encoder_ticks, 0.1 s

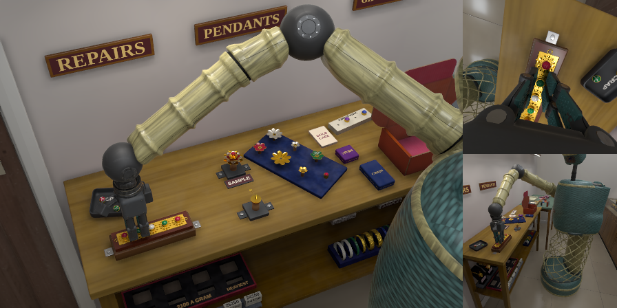R joints 117 -8 54 80 128 61 4, 711 274 62, 0 0 -100, 91 -42 0, 19. Torso joints 600. Base. Camera -14 702 1095, 49 -52 -70, -73 -68 -1
3379,1952,2664,2963,3509,2740,2098,19,600,0,0,2048

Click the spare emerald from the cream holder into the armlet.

3379,1952,2664,2963,3509,2740,2097,26,600,0,0,2048
